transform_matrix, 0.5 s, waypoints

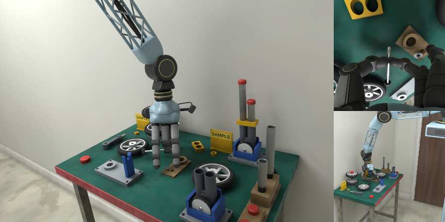R 719 62 28, -9 -5 -99, -84 -54 10, 0, tips 0 -14 158, 30 95 176, 0 9 160, -30 96 176. Camera 163 -387 420, 74 58 -33, 59 -80 -11
matrix: 0.538 -0.838 -0.092 0.719 -0.843 -0.536 -0.049 0.062 -0.009 0.104 -0.995 0.028; gripper: 0.000; thumb: 0.000 -0.014 0.158; index: 0.030 0.095 0.176; middle: 0.000 0.009 0.160; ring: -0.030 0.096 0.176

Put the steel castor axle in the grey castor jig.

matrix: 0.412 -0.891 0.192 0.683 -0.746 -0.451 -0.490 0.089 0.523 0.059 -0.850 0.120; thumb: 0.000 -0.011 0.156; index: 0.030 0.096 0.176; middle: 0.000 0.005 0.158; ring: -0.030 0.097 0.176
